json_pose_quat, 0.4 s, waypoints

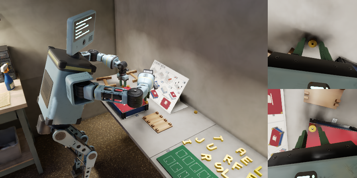R 516 -294 974, -1 0 -100, -91 -41 0, 35. L 537 121 875, 0 0 -100, 26 -97 0, 44. Base. Camera -266 -1352 1842, 46 73 -51, 85 -53 1
{"right": {"position": [0.516, -0.294, 0.974], "rotation": [0.001, -0.841, 0.541, 0.003], "gripper": 0.035}, "left": {"position": [0.537, 0.121, 0.875], "rotation": [0.000, -0.991, -0.132, -0.002], "gripper": 0.044}, "base": [0.000, 0.000, 0.000]}

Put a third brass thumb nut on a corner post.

{"left": {"position": [0.536, 0.120, 0.874], "gripper": 0.004}}
